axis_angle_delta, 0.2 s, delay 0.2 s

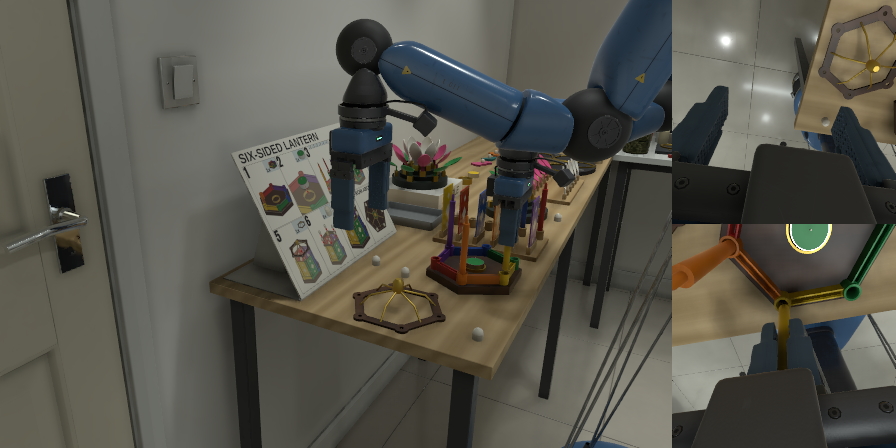R 341 95 113, 0 -1 -100, 0 -100 1, 11. L 483 418 235, 0 0 -100, 0 -100 0, 94. Base. Camera 126 1092 489, 48 -81 -34, -86 -51 0

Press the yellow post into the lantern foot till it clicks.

right position: 0.0 0.0 -0.2; rotation: 0.96 -0.29 0.02 0.2; gripper: 0.0
left position: 0.0 0.0 0.0
base: 0.0 0.0 0.0
